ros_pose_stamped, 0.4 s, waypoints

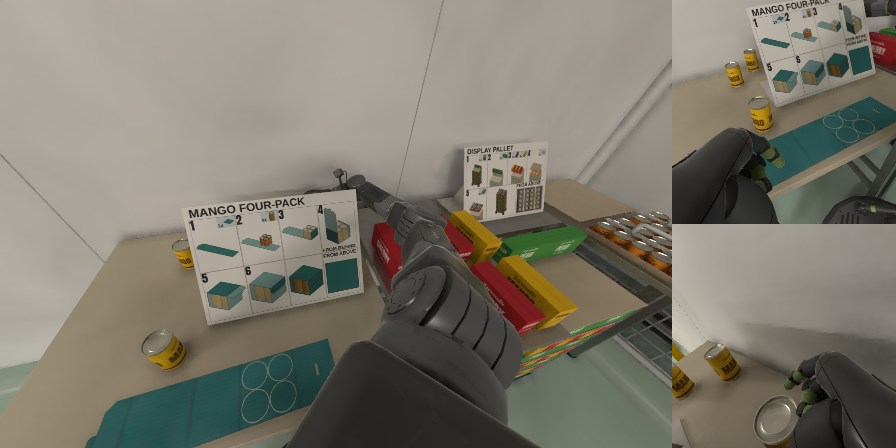R 505 -544 88, 24 81 -53, 96 -29 0, 49, tips 16 3 125, 16 91 125, 6 43 74, -10 40 66, -22 39 59. L 290 155 143, -37 -33 -87, -66 75 0, 48, tips 15 -4 125, 15 -89 126, 6 -44 75, -10 -40 66, -22 -39 60. Base. Head -56 39. Camera 57 -73 577, 41 -65 -64, -83 -55 3
right_pose: {position: {x: 0.5046, y: -0.5445, z: 0.0885}, orientation: {x: -0.703, y: -0.520, z: -0.388, w: 0.291}}
right_gripper: {position: 0.0494}
right_thumb: {thumb_x: 0.0156, thumb_y: 0.0027, thumb_z: 0.1247}
right_index: {index_x: 0.0155, index_y: 0.0909, index_z: 0.1255}
right_middle: {middle_x: 0.0062, middle_y: 0.0434, middle_z: 0.0741}
right_ring: {ring_x: -0.0100, ring_y: 0.0403, ring_z: 0.0659}
right_little: {little_x: -0.0216, little_y: 0.0393, little_z: 0.0594}
left_pose: {position: {x: 0.2900, y: 0.1549, z: 0.1429}, orientation: {x: 0.344, y: -0.903, z: 0.091, w: 0.242}}
left_gripper: {position: 0.0475}
left_thumb: {thumb_x: 0.0150, thumb_y: -0.0038, thumb_z: 0.1245}
left_index: {index_x: 0.0150, index_y: -0.0891, index_z: 0.1256}
left_middle: {middle_x: 0.0063, middle_y: -0.0436, middle_z: 0.0747}
left_ring: {ring_x: -0.0098, ring_y: -0.0401, ring_z: 0.0663}
left_little: {little_x: -0.0216, little_y: -0.0389, little_z: 0.0595}
base: {forward: 0.0000, left: 0.0000, turn_left: 0.000}
head: {pan: -0.983, tilt: 0.676}

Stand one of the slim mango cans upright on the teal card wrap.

right_pose: {position: {x: 0.5067, y: -0.5393, z: 0.0752}, orientation: {x: -0.703, y: -0.520, z: -0.389, w: 0.290}}
right_gripper: {position: 0.0430}
right_thumb: {thumb_x: 0.0146, thumb_y: 0.0047, thumb_z: 0.1247}
right_index: {index_x: 0.0146, index_y: 0.0897, index_z: 0.1255}
right_middle: {middle_x: 0.0062, middle_y: 0.0434, middle_z: 0.0749}
right_ring: {ring_x: -0.0099, ring_y: 0.0402, ring_z: 0.0669}
right_little: {little_x: -0.0206, little_y: 0.0393, little_z: 0.0594}
left_pose: {position: {x: 0.2900, y: 0.1547, z: 0.1431}, orientation: {x: 0.344, y: -0.903, z: 0.092, w: 0.242}}
left_gripper: {position: 0.0474}
left_thumb: {thumb_x: 0.0150, thumb_y: -0.0039, thumb_z: 0.1246}
left_index: {index_x: 0.0151, index_y: -0.0897, index_z: 0.1255}
left_middle: {middle_x: 0.0063, middle_y: -0.0436, middle_z: 0.0748}
left_ring: {ring_x: -0.0104, ring_y: -0.0402, ring_z: 0.0657}
left_little: {little_x: -0.0215, little_y: -0.0390, little_z: 0.0591}
base: {forward: 0.0001, left: 0.0000, turn_left: 0.000}
